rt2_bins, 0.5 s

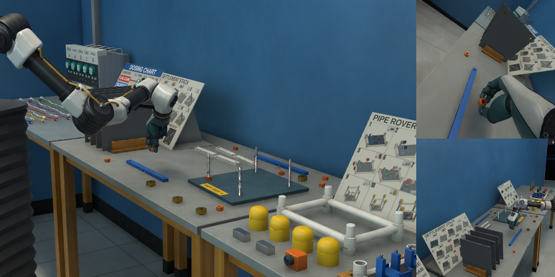R 471 -403 88, -1 -1 -100, 73 68 -2, 13, tips 14 32 124, 24 61 125, 6 59 125, -10 41 57, -21 40 52. Base. Camera -1447 -1433 615, 90 38 -22, 39 -92 0

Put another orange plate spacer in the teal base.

0 99 132 165 129 127 215 254 128 128 128 128 128 128 128 128 128 128 130 127 128 129 127 128 128 128
